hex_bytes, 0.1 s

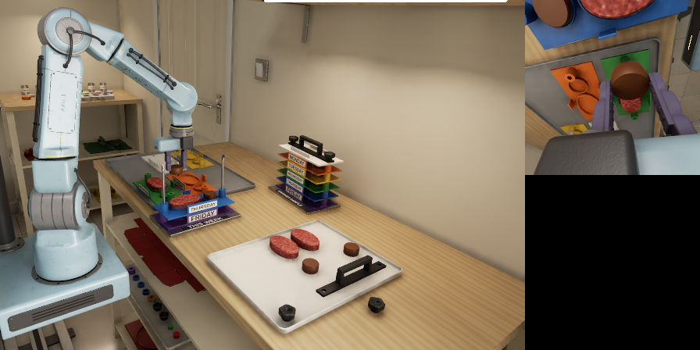R -217 407 1112, 0 100 -1, -80 -1 -59, 37. Base. Camera 546, 2 36 93, 100 -6 0

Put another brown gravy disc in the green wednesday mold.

7237F18C9800800800979800800800
